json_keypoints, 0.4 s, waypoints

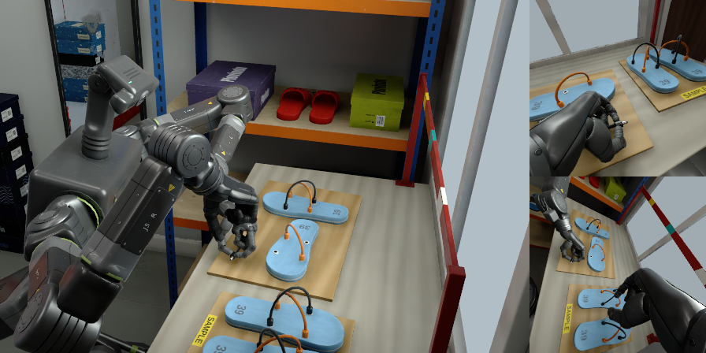R 426 -279 255, 0 0 -100, 67 74 0, 10, tips 15 29 124, 15 65 125, 6 44 74, -10 41 66, -22 39 59. L 409 -46 25, -11 -49 -86, -97 23 -1, 2, tips 17 -34 106, 19 -57 108, 6 -45 63, -10 -42 56, -22 -42 51. Base. Camera 537 -1055 766, -5 89 -45, 100 8 3
{"right": {"points": [426.9, -278.7, 374.8, 416.2, -290.0, 254.8, 436.7, -267.4, 254.8], "thumb": [15.5, 29.0, 124.3], "index": [15.3, 65.0, 125.2], "middle": [6.4, 43.9, 74.3], "ring": [-10.1, 40.6, 65.7], "little": [-21.6, 39.4, 59.4]}, "left": {"points": [421.6, 13.3, 128.8, 398.4, -43.2, 25.0, 419.3, -48.2, 25.3], "thumb": [17.3, -34.1, 106.4], "index": [18.7, -56.7, 108.1], "middle": [6.5, -44.6, 63.1], "ring": [-9.7, -41.9, 56.2], "little": [-21.7, -41.7, 50.9]}, "base": [0.0, 0.0, 0.000]}

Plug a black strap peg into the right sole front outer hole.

{"right": {"points": [427.0, -278.8, 374.6, 416.3, -290.2, 254.6, 436.9, -267.5, 254.6], "thumb": [15.5, 29.1, 124.3], "index": [15.1, 65.4, 125.4], "middle": [6.3, 43.9, 73.7], "ring": [-10.2, 40.4, 65.4], "little": [-21.3, 39.5, 59.0]}, "left": {"points": [430.4, -10.0, 161.5, 410.6, -36.7, 45.8, 429.1, -44.3, 46.1], "thumb": [17.8, -38.9, 104.5], "index": [19.3, -52.0, 105.5], "middle": [6.5, -44.4, 63.1], "ring": [-10.7, -42.6, 56.5], "little": [-21.3, -41.5, 51.2]}, "base": [0.0, -0.1, 0.000]}
